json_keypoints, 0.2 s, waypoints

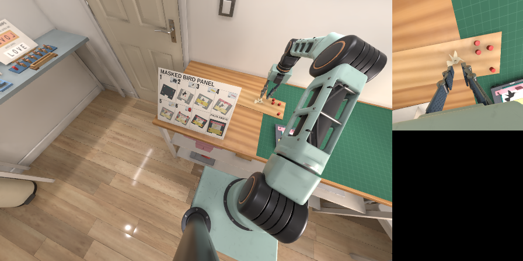R 672 -53 901, -1 0 -100, -2 -100 0, 25. Base. Head 20 62. Camera -19 157 1515, 44 16 -88, 34 -94 0
{"arm": {"points": [673.9, -52.3, 1020.7, 672.6, -29.8, 900.7, 671.9, -75.2, 900.8]}, "base": [0.0, 0.0, 0.000], "head": [0.349, 1.082]}

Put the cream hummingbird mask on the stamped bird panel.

{"arm": {"points": [677.7, -46.9, 1003.3, 677.3, -24.2, 883.3, 676.7, -69.6, 883.3]}, "base": [0.0, 0.1, 0.000]}
